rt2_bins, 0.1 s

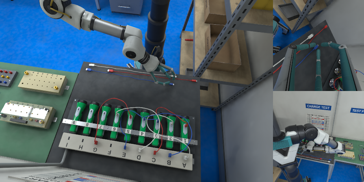R 356 -94 842, 41 58 -70, 91 -21 36, 22, tips 0 -17 199, 15 9 199, -15 8 200. Base. Camera 668 -429 1594, -39 17 -91, 40 92 0

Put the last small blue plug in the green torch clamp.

0 128 128 128 128 128 128 223 128 128 128 128 128 128 128 128 128 128 128 128
